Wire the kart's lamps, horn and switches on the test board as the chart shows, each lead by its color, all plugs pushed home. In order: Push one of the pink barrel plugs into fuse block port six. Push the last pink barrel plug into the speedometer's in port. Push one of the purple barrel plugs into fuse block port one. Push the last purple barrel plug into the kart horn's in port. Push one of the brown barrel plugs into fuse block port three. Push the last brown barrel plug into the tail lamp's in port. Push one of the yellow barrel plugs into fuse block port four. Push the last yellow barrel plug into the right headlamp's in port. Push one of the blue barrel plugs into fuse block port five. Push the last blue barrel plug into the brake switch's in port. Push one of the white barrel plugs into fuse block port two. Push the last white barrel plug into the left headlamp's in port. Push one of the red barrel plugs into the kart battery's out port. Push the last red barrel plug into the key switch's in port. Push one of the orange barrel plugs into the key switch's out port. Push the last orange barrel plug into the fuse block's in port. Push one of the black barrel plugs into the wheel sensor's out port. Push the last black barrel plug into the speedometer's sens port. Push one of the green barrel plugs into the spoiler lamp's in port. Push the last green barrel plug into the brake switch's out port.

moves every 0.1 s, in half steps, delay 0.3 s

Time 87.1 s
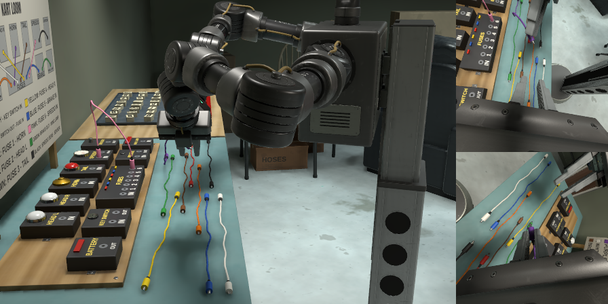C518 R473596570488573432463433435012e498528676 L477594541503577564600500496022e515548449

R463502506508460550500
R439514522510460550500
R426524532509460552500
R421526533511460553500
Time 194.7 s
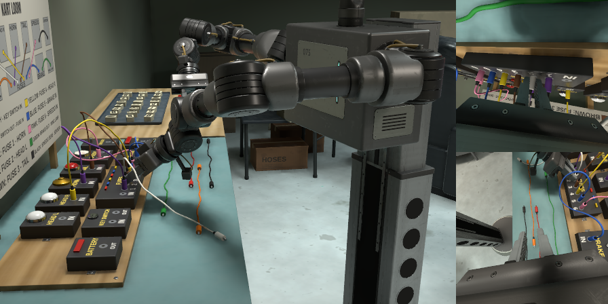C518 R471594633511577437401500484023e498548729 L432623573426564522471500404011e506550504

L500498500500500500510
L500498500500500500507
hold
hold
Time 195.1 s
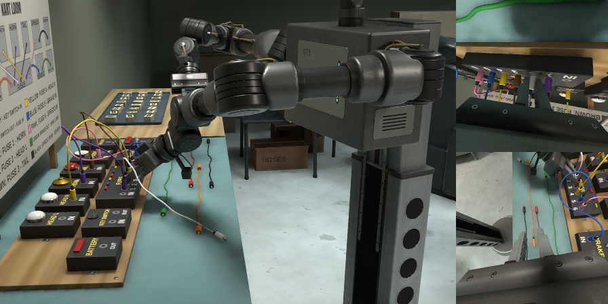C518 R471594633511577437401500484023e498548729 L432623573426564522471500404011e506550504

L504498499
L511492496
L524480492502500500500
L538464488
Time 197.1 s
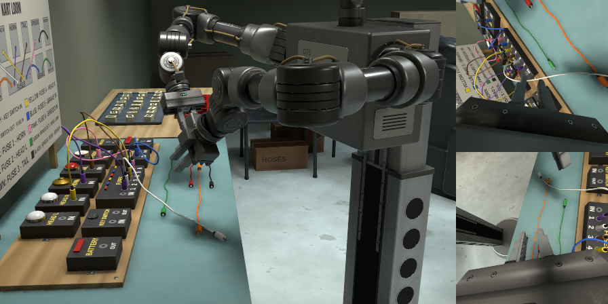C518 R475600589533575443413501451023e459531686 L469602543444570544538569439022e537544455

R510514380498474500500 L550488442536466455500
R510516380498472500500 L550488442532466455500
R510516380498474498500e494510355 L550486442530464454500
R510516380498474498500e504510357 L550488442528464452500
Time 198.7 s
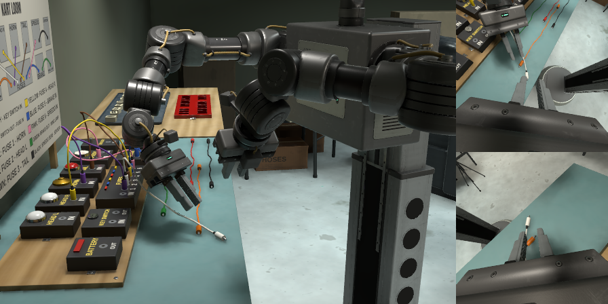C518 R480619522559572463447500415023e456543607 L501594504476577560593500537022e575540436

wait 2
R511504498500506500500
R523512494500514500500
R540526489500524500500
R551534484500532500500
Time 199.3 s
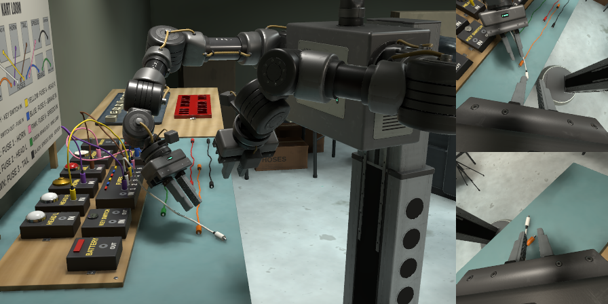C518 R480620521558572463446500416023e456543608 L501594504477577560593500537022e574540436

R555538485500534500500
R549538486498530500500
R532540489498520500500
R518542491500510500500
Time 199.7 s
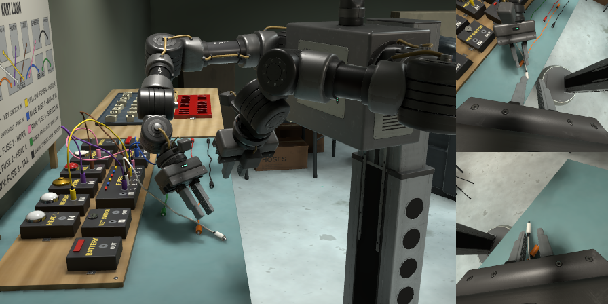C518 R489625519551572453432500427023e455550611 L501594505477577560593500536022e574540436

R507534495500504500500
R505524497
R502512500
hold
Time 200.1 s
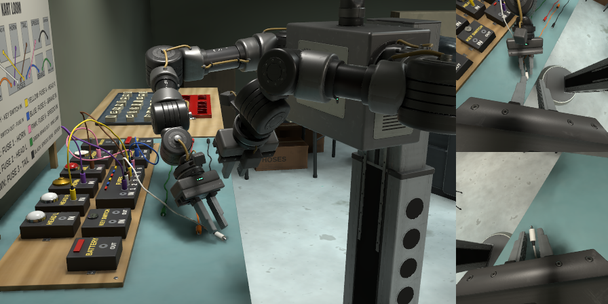C518 R494633517546572448425500434023e455557611 L501594504477577559593500537022e574540436

hold
R500500500500500500477
hold
hold
hold
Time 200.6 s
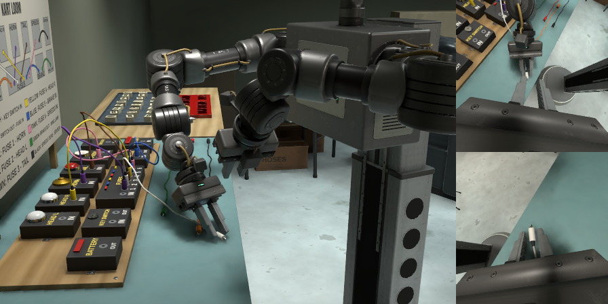C518 R494635517546572448425500434023e455558611 L501594505477577559593500536022e574540436

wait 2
R500486500498500502500e498484502
R498470500495498505500
R494442499489498514500
R488426500486498522500
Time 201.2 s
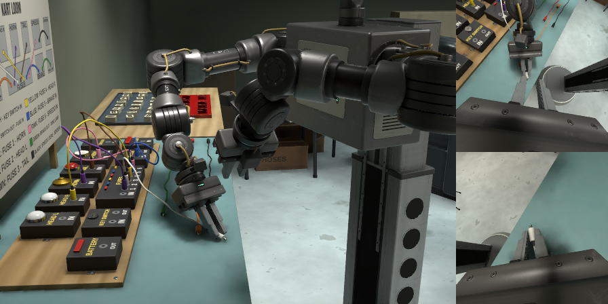C518 R494635517546572448425500434012e455558611 L501594504477577559593500537022e574540436

R474420500480498535500
R461432502477496543500
R447448503475494553500e493442527
R439460504478494557500e499442518 L500500500
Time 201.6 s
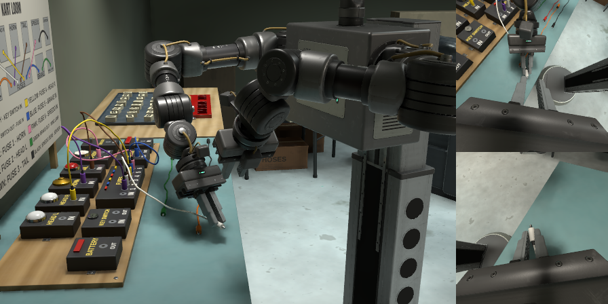C518 R492623516538572443426487434012e453548614 L501594504477577560593500536022e574540436

R434464505483494562500
R434464507489494565500
R434464509497494566500
R433466511503494565500
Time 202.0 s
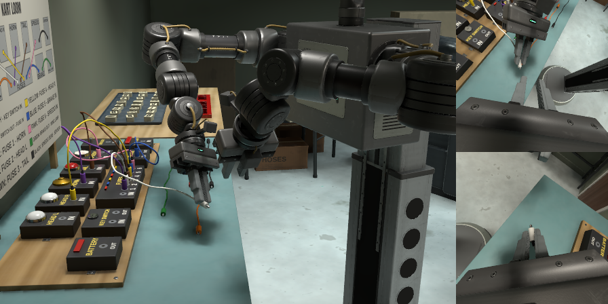C518 R484614517518573434437457435012e453539618 L501594505477577560593500536022e574540436

R433464511511496565500e530426466
R435466511518496564500e540422454
R435464511524496563500e550420444
R435466513531496558500
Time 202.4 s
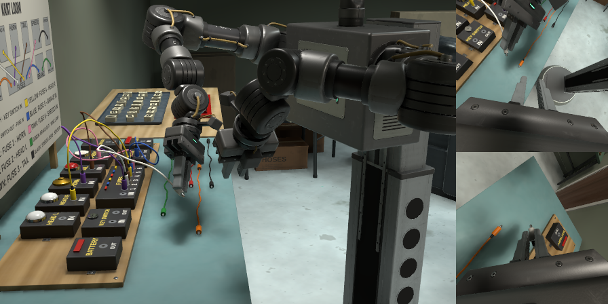C518 R471608519489572431465433435012e455528617 L501594504477577559593500536022e574540436

R435464515537496555500
R434464517542498552500
R436464518547498546500
R436466518552498543500
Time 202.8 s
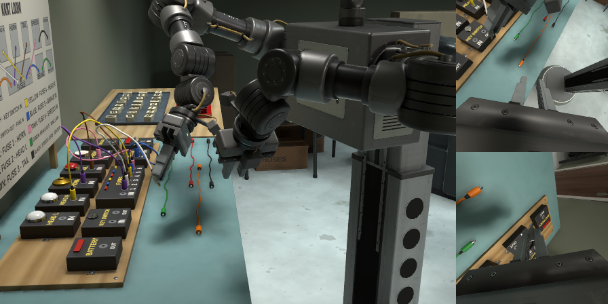C518 R457600522459571443498437422012e466511605 L501594504477577560593500536022e574540436

R435474515551498535500e537498449
R429486512548498528500e515528458
R420512503537500518500e489558472
R410534495528500513500e480576474
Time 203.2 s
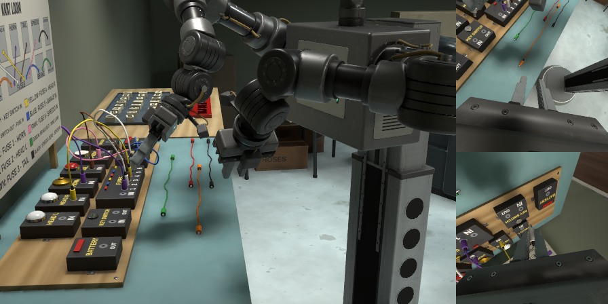C518 R444593525439570464516467407012e476505594 L501594504477577559593500536022e574540436

R403554488519500507500e471592481
R401564483513498504500e471602481
R410568483510498504500e476602486
R419566484508500503500e486600486
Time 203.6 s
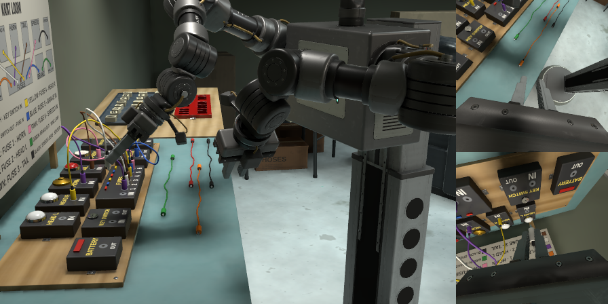C518 R428596525431570481519492402012e473518589 L501594504476577559593500537022e574540436

R439564488e494586485
R457558491502500502500e498574489
R475546494
R484532497
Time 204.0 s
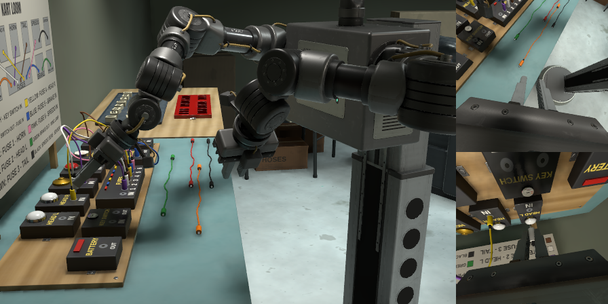C518 R413607523430570486519499402012e470532587 L501594504476577559593500537022e574540436

R492516499
hold
hold
hold
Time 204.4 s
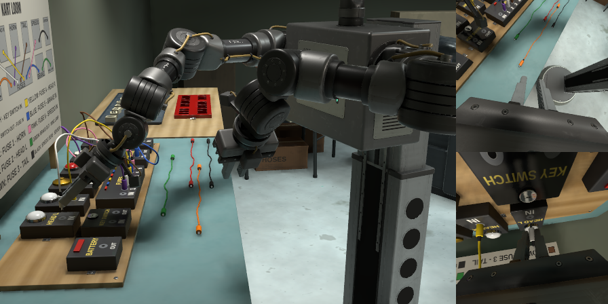C518 R406617521429569487519501402012e470544585 L501594504477577559593500537022e574540436

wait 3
R500508500
R500516498
R500522498
R500518498
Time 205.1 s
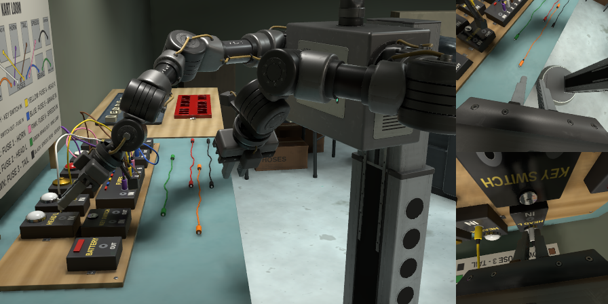C518 R406617521429569486519500402012e470544585 L501594504477577560593500537022e574540436

R502520500
R502522500
R502528500
R500532500
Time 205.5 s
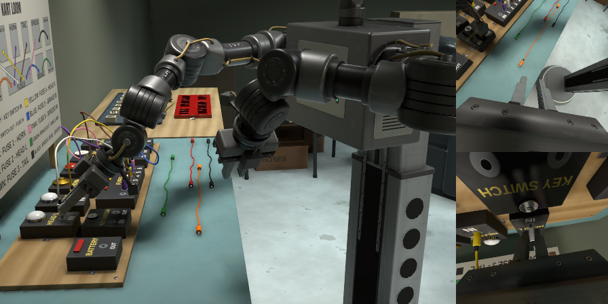C518 R406621521429569486519500402012e470547584 L501594504476577559593500537022e574540436

R500532500
hold
hold
hold
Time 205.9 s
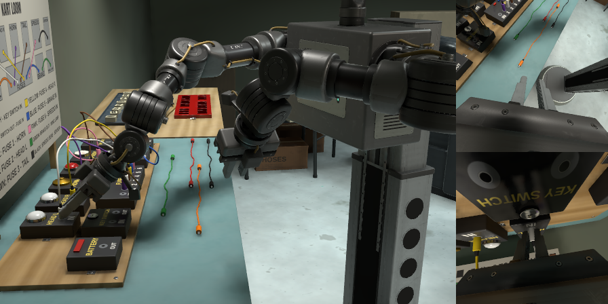C518 R406623521427567486519500402012e471549584 L502594505476577559593500536022e574540436

R500524500
R500526500
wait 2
R500512500
R500500500
R500498500
hold
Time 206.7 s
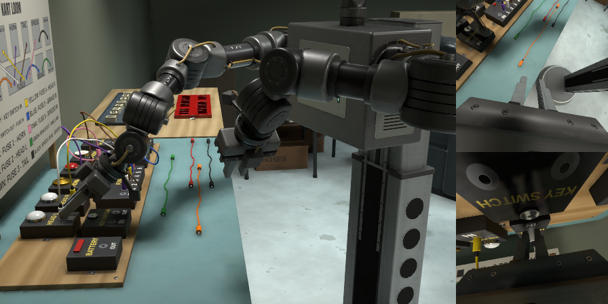C518 R406623521427567486519500402012e471549584 L502594505476577559593500537022e574540436

hold
hold
hold
R502498500498500500510
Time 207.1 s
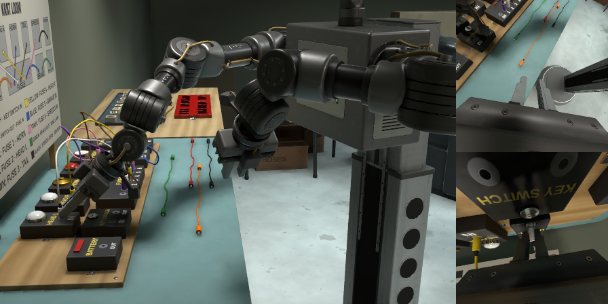C518 R406623521429569486519500402012e471549584 L501594504477577560593500537022e574540436

R502498500498500500508
hold
hold
R504496501 L503500494
R508492503 L507500483502498500500
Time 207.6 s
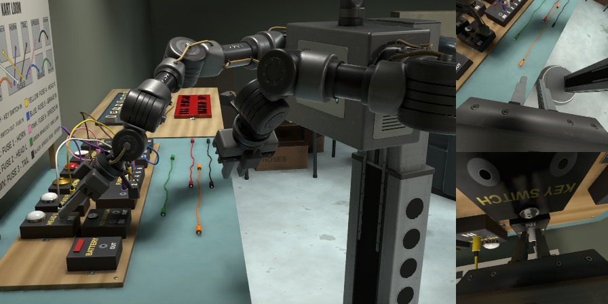C518 R406622521429569486519500402021e470548585 L501594504477577560593500537022e574540436

R519478505 L519500461502496500500
R533464508 L531500434500494500500e561496488
R551448509498500500503 L544500410500492500500
R567436513 L550500397500490500500
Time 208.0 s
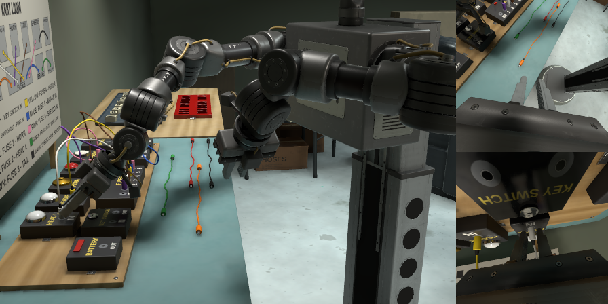C518 R407621521429569486519500402020e469546585 L502594502476576560593500537022e578541435

R578428517496502497500 L551500391500488500500
R584422518494502497500e502428514 L551500389500488500500
R586422517492504497500e519410505 L548500395500488500500
R590422517492504497500e539390494 L545500400498490500500
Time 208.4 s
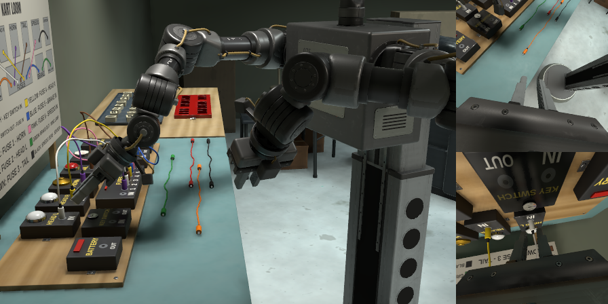C518 R418611523429569485519498402023e468536589 L510594485473576559591500542022e594541433

R587430523489506494500e542388501 L538500417498492500500
R582444532481508491500e536398514 L528500442498494498500
R570468544470512487500e519416534 L515500470
R559492557461516479500e493444552
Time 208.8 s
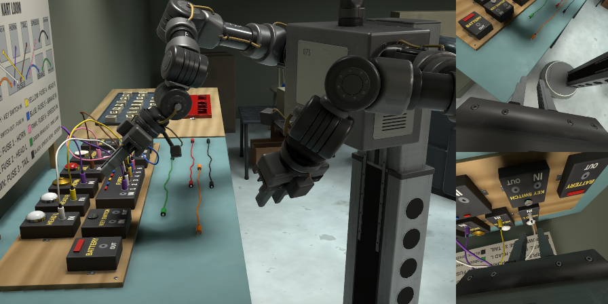C518 R435596526430569482518492402023e473516590 L519594465468576556587500549022e605542433

R552510564452520474500e466474569 L498500498
R552518567448522469500 L498500502500500500500
R551520569449524465500
R549522569452524461500
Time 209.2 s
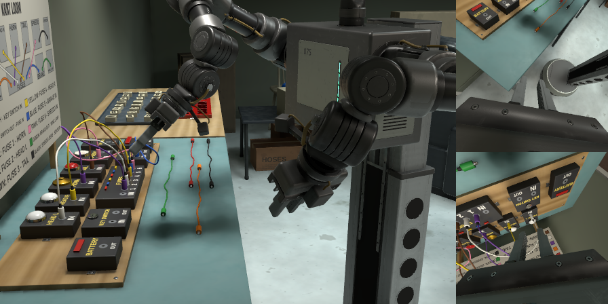C518 R448591534434570473508471405023e473505599 L522594459467577555586500551022e606542433

R545522568454524458500
R536524573457524456500 L500500500
R526522575459524455500
R515524580464524451500
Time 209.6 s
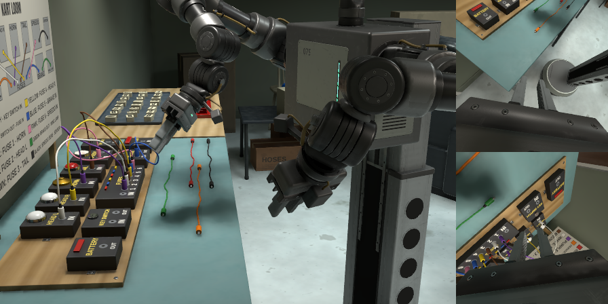C518 R458594547445572458485441420023e463507615 L522594459467576556586500551022e606542433

R510524583466526448500
R508524583470524448500
R508524583474524447500
R508524583477524443500
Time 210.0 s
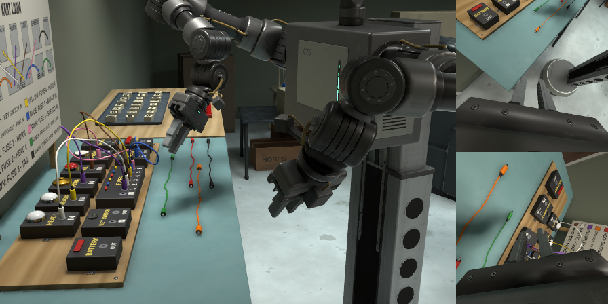C518 R462598561459574446454432443023e453518643 L522594459467576556586500551022e606542433

R508524583481526442500
R508524585485526443500
R508524583489526443500
R511528579493526444500
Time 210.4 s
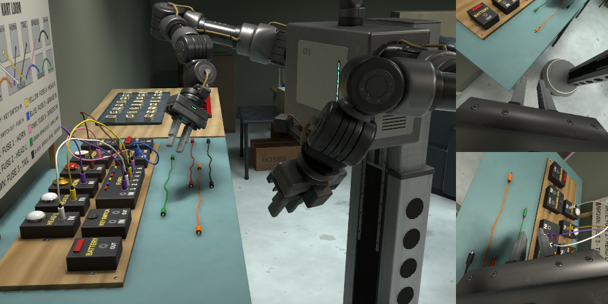C518 R464603577476575438424446464023e455533677 L521594459467576556586500551022e606542433

R512538571496522451500
R516552562499518459500
R518562548501514470500
R520568536502510478500
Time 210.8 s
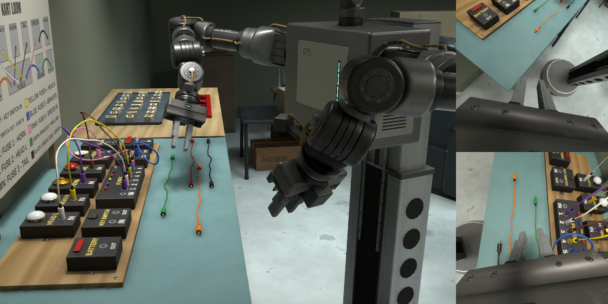C518 R466607591491576436406473480023e463540696 L522594459467576556586500551022e606542433

R518560525501506484500
R513544518502504490500
R506524511501502494500
hold
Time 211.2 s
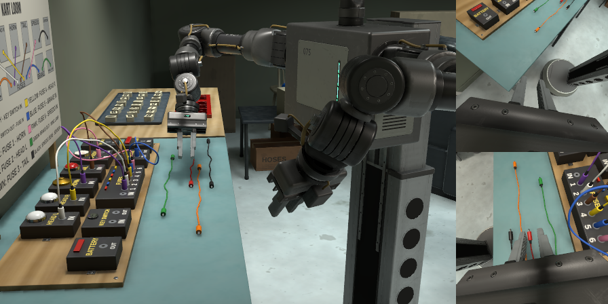C518 R470620602503577436400496491023e470549706 L522594459467576556586500551022e606542433

hold
hold
hold
hold
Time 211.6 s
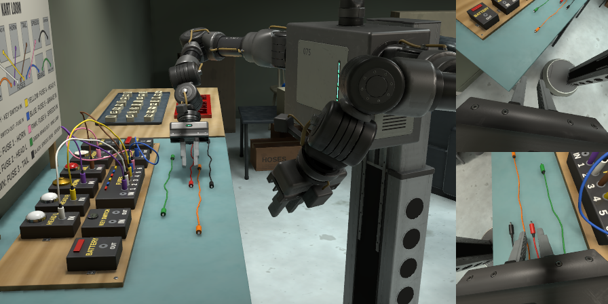C518 R471624604505577436400500492023e471551707 L522594459467576556586500551022e606542433

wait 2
R499510492e490498488
R501520484500502500500
R500536476
R500544474
R499544480
R500534488
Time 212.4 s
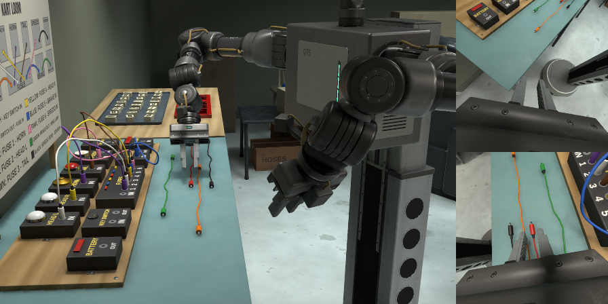C518 R471627602504577436400500493023e468552704 L522594459467576555586500551022e606542433

R501518496
hold
hold
R500500500500502500477
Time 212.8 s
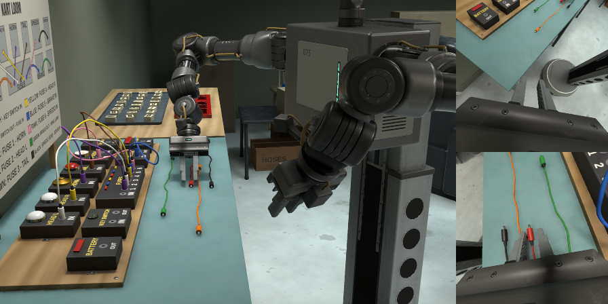C518 R471634598504577436400500493023e466555700 L521594459467576556586500551022e606542433

hold
hold
hold
hold
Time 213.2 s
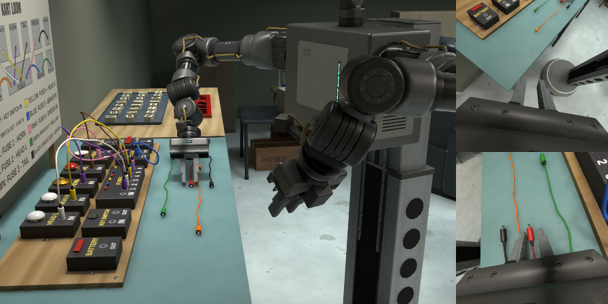C518 R471635598504577436400500494013e466556700 L522594459467576556586500551022e606542433

hold
R500486500500498502500
R500470500
R501446494499494506500
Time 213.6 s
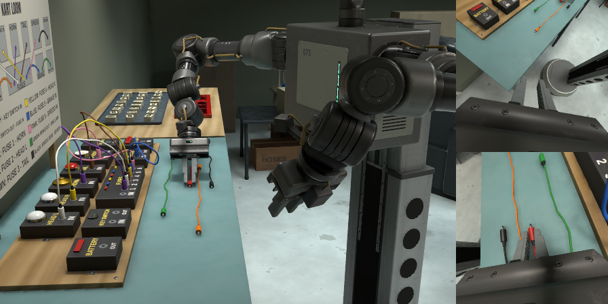C518 R471635598504577436400500494012e466556700 L522594459467576556586500551022e606542433

R503428484498492510500
R505426460497486518500e479456470
R509436435498480526500
R515452409499474532500
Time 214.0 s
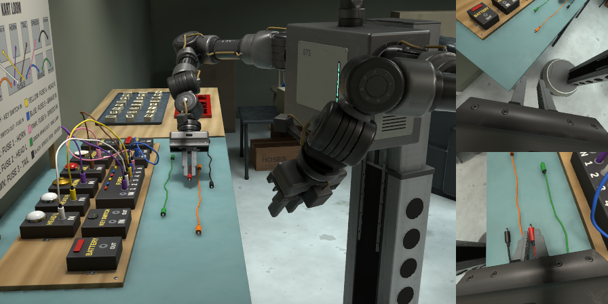C518 R471626597503576436400496491012e466552701 L522594459467576556586500551022e606542433

R518462393498472536500
R520468384498470538500
R520470384497470540500
R519470386499470540500e467462348
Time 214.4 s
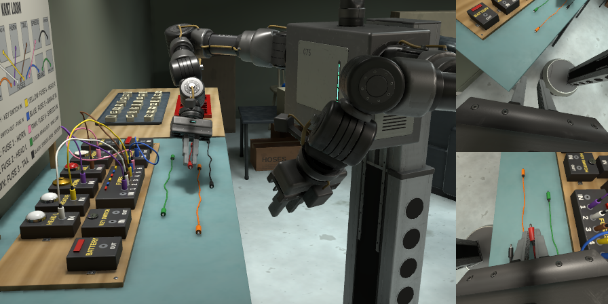C518 R473616584499576435405480478012e460546691 L522594459467577555586500551022e606542433

R519468386499472540500e481452349
R519470386501472541500
R519470386504472539500
R519470388504472539500
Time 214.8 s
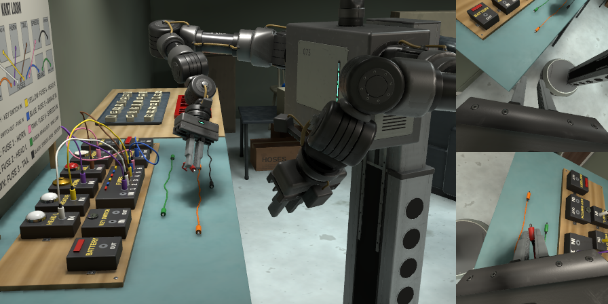C518 R476610559491574433422453459012e449538655 L521594459467577555586500551022e606542433

R517468385503472541500
R519468388505472541500e541454367
R519468386508474540500e550452372
R519470388508474540500e556456382
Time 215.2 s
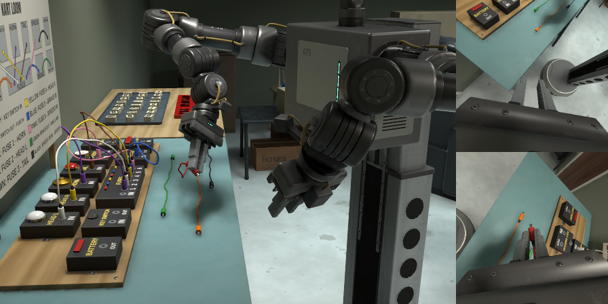C518 R480604537485573433446437444012e452530628 L521594459467577556586500551022e606542433

R519470388508474540500e561464391
R519470388509474542500e569466394
R517470389511474540500e573472401
R519470386511474540500e581474404
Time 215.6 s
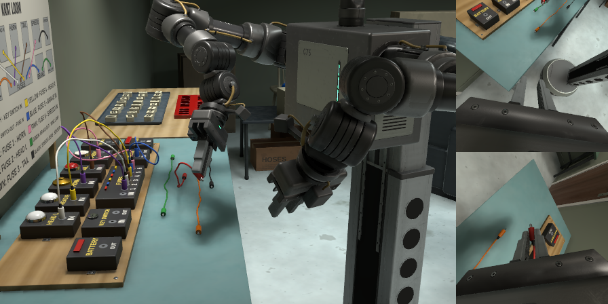C518 R483598515478571433475430433012e462522604 L522594459467576556586500551022e606542433

R517470389512474538500e584478413
R514472395514474539500
R501476409514474539500
R478488439515474541500
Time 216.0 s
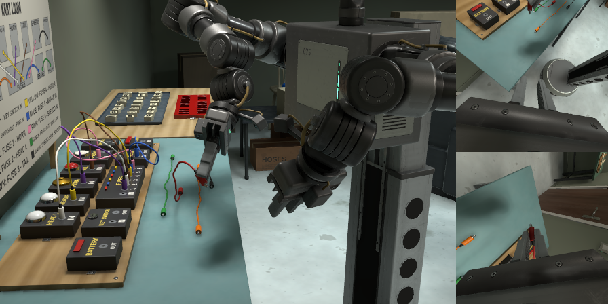C518 R487593493470570435506433426012e477517585 L522594459467577556586500551022e606542433

R451502478516476539500e513510486
R422516517518476539500e478512512
R401528544518476538500e454512533
R393532555520476538500e444516543
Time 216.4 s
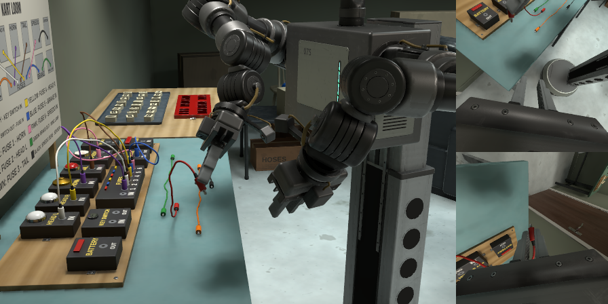C518 R484590480463568437535447423012e488516575 L522594458467576556586500551022e606542433

R395534557520476536500
R398534554522478536500
R399536548522478536500e455524539
R404538528521480532500e459542528
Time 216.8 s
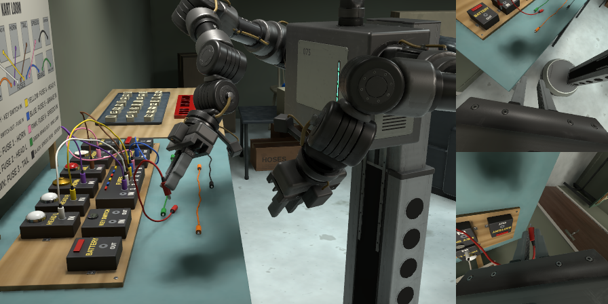C518 R465596489456566439558469425012e478519583 L521594459467577556586500551022e606542433

R410544505518484525500e467562513
R424548479511488518500e488566490
R443556464506494511500e497580481
R466554464503496507500e502578478
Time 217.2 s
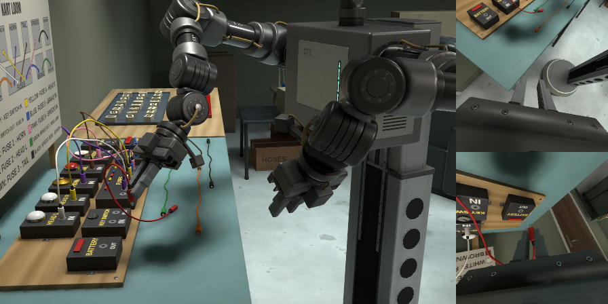C518 R448602495451565442571491430012e472523588 L522594459467576556586500551022e606542433

R478550472e503570484
R489536484e504546490
R493522491e501532494
R498510498e498518502
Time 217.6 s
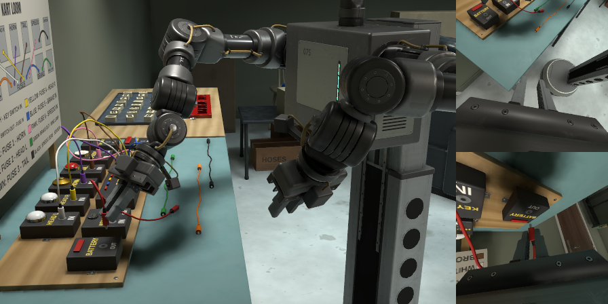C518 R437614489449565443575500433012e471540585 L522594458467576556586500551022e606542433

R500504500
hold
hold
hold
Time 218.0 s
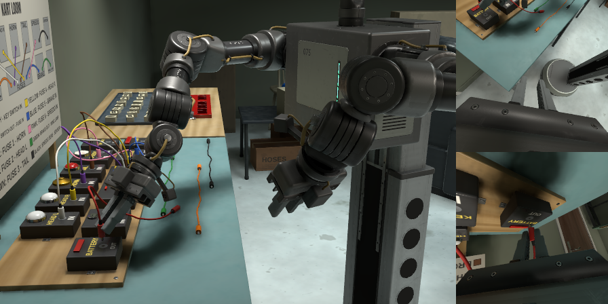C518 R436617488449564443575500433012e471545584 L522594459467576556586500551022e606542433

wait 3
R500508500
R500514500
R500520500502500498500
R498518502
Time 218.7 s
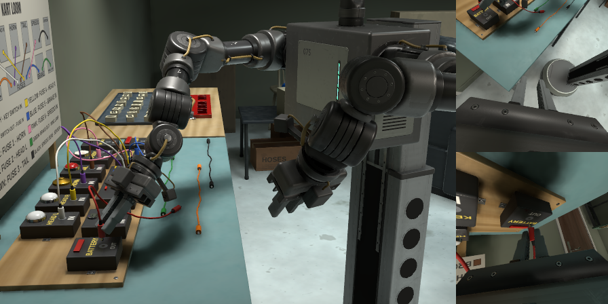C518 R436617488449564443575500433012e471545584 L522594459467576556586500551022e606542433

R500520502
R500522502
R500528500500500500500
R500532500
